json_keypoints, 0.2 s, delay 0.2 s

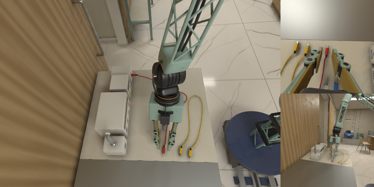R 763 86 59, 12 41 -90, 96 -28 0, 32. Base. Camera 806 285 818, 3 -53 -85, -99 13 -11
{"arm": {"points": [748.7, 36.5, 167.4, 738.2, 93.3, 59.1, 788.1, 78.6, 59.0]}, "base": [0.0, 0.0, 0.000]}

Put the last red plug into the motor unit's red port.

{"arm": {"points": [749.3, 37.5, 136.7, 738.8, 94.3, 28.4, 788.7, 79.6, 28.3]}}
